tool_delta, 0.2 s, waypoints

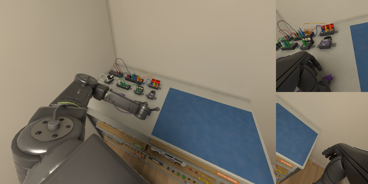R 510 314 -96, 0 100 0, 59 0 81, 81, tips 13 -10 103, 18 89 104, 3 90 105, -11 90 102, -24 88 86. L 71 604 406, 34 94 7, 20 0 -98, 12, tips 14 -22 91, 14 -57 92, 5 -37 62, -8 -34 55, -18 -33 50. Base. Head 37 46. Camera 624, 0 72 70, 100 0 0

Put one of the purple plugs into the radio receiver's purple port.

R500500500t500500500i500500500r500500500 L499503507497500507501t500500500i500500501m499500500r499500500l500500500 B500500500
